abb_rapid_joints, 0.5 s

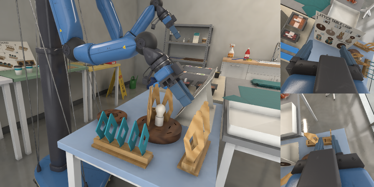R joints 16 10 95 0 -60 1, 635 -374 236, 68 -20 -71, -28 -96 -1, 30. L joints -2 18 128 0 -105 0, 582 199 435, 65 -2 -76, -3 -100 0, 94. Torso joints 793. Camera 580 -894 409, -17 94 -31, 98 20 7
T_ROB_R: MoveAbsJ [15.8,10.4,94.7,-0.3,-60.0,0.9], vmax, fine, tool0;
T_ROB_R: g_MoveTo 29.7;
T_ROB_L: MoveAbsJ [-1.8,17.9,127.9,0.1,-104.9,0.1], vmax, fine, tool0;
T_ROB_L: g_MoveTo 94.0;
Set_torso [793.0];

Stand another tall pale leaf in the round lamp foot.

T_ROB_R: MoveAbsJ [15.2,11.2,92.6,-3.9,-58.1,5.1], vmax, fine, tool0;
T_ROB_L: MoveAbsJ [-1.8,17.9,127.8,0.0,-104.9,0.1], vmax, fine, tool0;
